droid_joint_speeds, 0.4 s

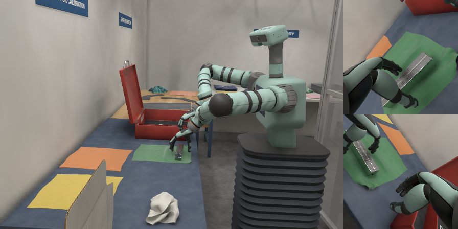R joints 98 50 -97 123 -155 77 -105, 453 -60 76, 0 0 -100, 97 23 0, 24, tips 12 21 104, 18 57 105, 3 58 105. L joints 84 52 -92 119 63 -84 122, 476 105 29, 1 0 -100, -100 4 -1, 68, tips 12 0 105, 18 -82 106, 3 -80 105. Torso joints 251. Base. Camera 457 1514 528, 5 -97 -23, -100 -6 4

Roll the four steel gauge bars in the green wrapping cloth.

[0.00, 0.00, 0.00, 0.00, 0.00, 0.00, 0.00, 0.70, 0.000, 0.000, 0.000, 0.000, 0.000, 0.000, 0.000, 0.000, 0.000, -0.06, -0.05, -0.02, -0.06, -0.08, 0.02, 0.00, 0.13, 0.000, 0.012, -0.002, 0.000, -0.003, -0.002, 0.000, -0.005, 0.000, 0.000, 0.000, 0.000, 0.000]
